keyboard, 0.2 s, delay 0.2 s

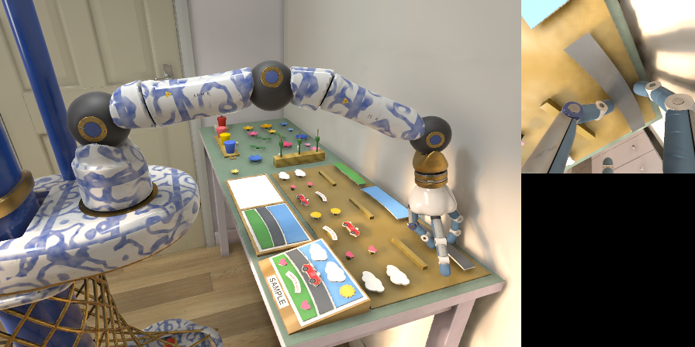R 367 460 558, 17 98 -12, 69 -20 -69, 91, tips 0 2 141, 41 24 147, -97 56 127. Base. Camera 470, -1 44 90, 100 3 0

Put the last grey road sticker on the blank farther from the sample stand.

> x6 index -3 -1 0
